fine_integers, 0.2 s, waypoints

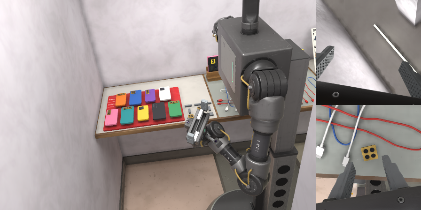R -69 -380 910, 0 0 -100, -97 -26 -1, 46. L 318 329 1371, 6 55 83, -52 -69 50, 110. Base. Camera 425 1081 1972, 1 -82 -57, -99 7 -13
-6889,-38004,91020,-24901,19066,-32,4620,31817,32896,137072,-1324,7673,24799,11000,0,0,0

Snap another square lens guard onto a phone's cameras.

-7044,-37498,87709,-24907,19073,-38,4620,31842,32931,137048,-1342,7669,24794,11000,-16,0,-1
